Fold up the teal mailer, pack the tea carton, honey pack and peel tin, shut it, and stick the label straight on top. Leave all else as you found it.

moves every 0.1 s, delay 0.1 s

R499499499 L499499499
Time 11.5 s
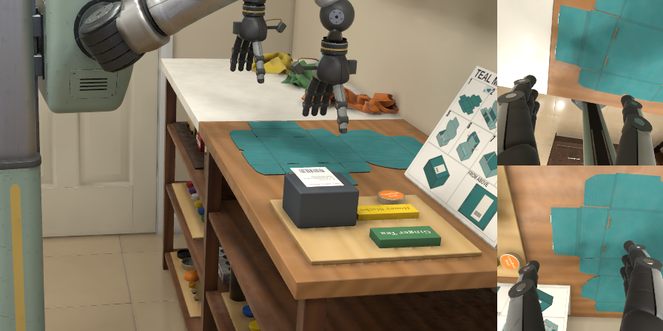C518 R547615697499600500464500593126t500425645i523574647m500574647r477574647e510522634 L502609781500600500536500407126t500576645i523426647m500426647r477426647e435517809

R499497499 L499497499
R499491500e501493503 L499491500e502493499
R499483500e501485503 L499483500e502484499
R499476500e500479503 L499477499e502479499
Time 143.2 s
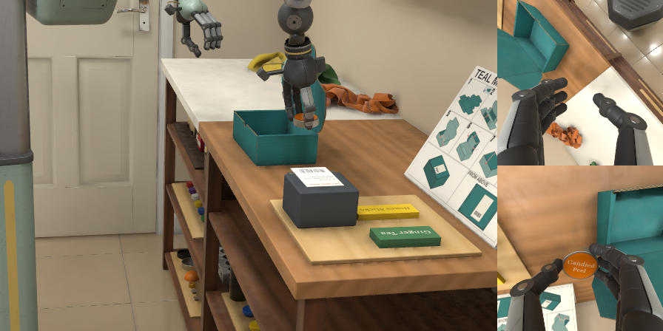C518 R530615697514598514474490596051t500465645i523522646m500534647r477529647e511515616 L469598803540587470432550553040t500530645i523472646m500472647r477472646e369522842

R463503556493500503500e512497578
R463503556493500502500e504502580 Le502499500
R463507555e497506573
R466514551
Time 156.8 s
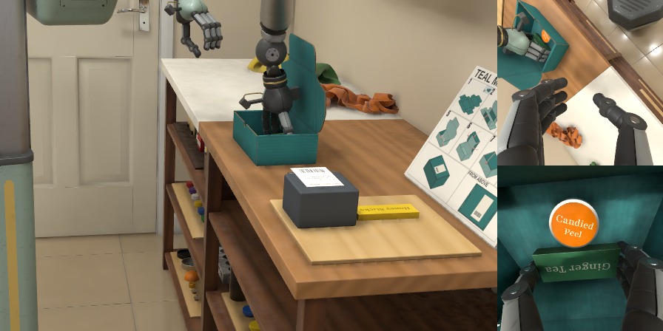C518 R524644742518598506473499596114t500429645i523563647m500561646r477561647e513534674 L469598803540587469432550553040t500530645i523472646m500472647r477472646e369522842

Rt500514504i500499501m500489502r500488502
Rt500506502i500499500m500495501r500495501
R500500498t500499500i500499500m500501500r500501500
Ri500501500
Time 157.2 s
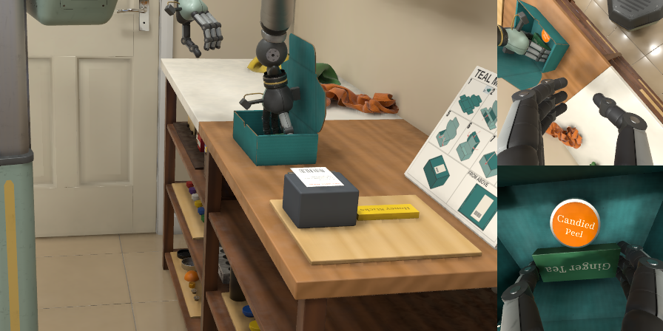C518 R524644741518598506473499596118t500427644i523564646m500563646r477563647e513534673 L469598803540587469432550553040t500530645i523472646m500472647r477472646e369522842

Rt500499500
Ri500501500m500500501r500500501
Rt500499500i500502500m500502500r500502500
Rt500496500i500508500m500507500r500506500
R499500499t500494499i500506501m500507501r500510500
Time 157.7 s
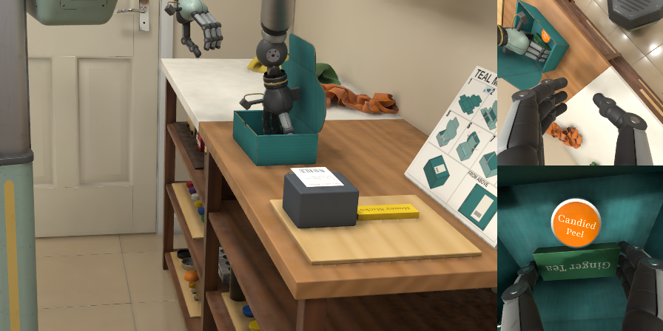C518 R524644741518598506473499596121t500426644i523565647m500564647r477564647e513534673 L469598803540587469432550553040t500530645i523472646m500472647r477472646e369522842

Rt500497500i500509500m500507501r500507500
Rt500501501i500504500m500504500r500504500
hold
Rt500503501
Ri500499500
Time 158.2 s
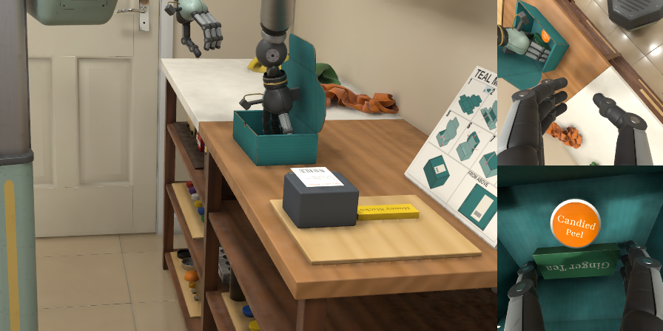C518 R524644741518598506473499596126t500425645i523575647m500573647r477574647e513534674 L469598803540587469432550553040t500530645i523472646m500472647r477472646e369522842

hold
R500499498i500499500
Ri500499500
hold
R500499498
hold
R500500498
hold
R499499498
R499499498
hold
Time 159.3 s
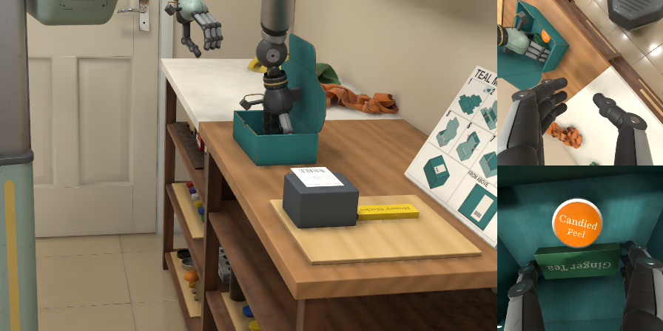C518 R524644741518598506473499596126t500425645i523574646m500573647r477574647e513534673 L469598803540587469432550553040t500530645i523472646m500472647r477472646e369522842

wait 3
R500500498
hold
R500499497
R500499498
hold
R499491499
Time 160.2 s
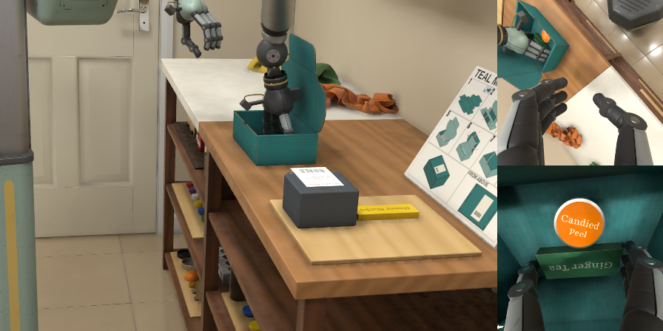C518 R524644740518598506473499596126t500425645i523574646m500573647r477574647e513534673 L469598803540587469432550553040t500530645i523472646m500472647r477472646e369522842

R497469498
R495450496
R495442491e506465488
R497448479t500503500i500497500m500497500r500498500e507467479
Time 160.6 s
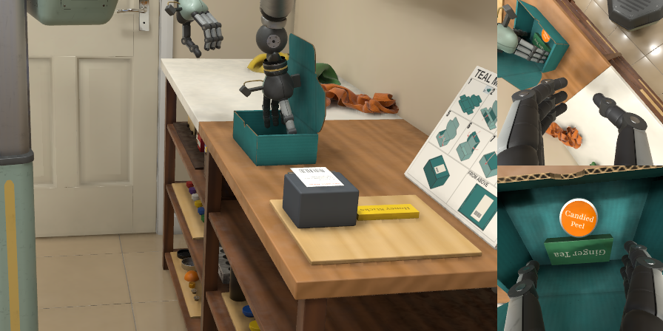C518 R523633740518598506473499596126t500425645i523574646m500574647r477574647e515527670 L469598803540587469432550553040t500530645i523472646m500472647r477472646e369522842

R502466460t500506500i500493500m500494500r500494500e508478462
R506482444501500500500t500509500i500491500m500491500r500491500e508489445
R508492437503501500500t500510500i500490500m500490500r500490500e504495434
R508496436505501500500t500510500i500490500m500489500r500490500e498498429
